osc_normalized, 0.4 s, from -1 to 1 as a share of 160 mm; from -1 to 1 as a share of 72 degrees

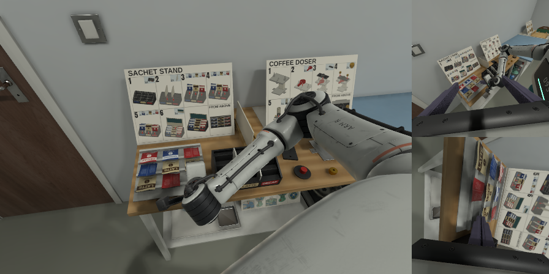R 461 -206 49, 68 -30 -67, 62 -27 74, 1. L 333 83 462, 34 -78 -53, -90 -43 7, 128. Base. Camera 139 -44 570, 60 -39 -70, -54 -84 0

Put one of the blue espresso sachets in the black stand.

[-0.083, 0.029, 0.099, 0.015, 0.000, -0.014, 0.90, 0.000, 0.000, 0.000, 0.000, 0.000, 0.000, -1.00, 0.000, 0.000, 0.000]
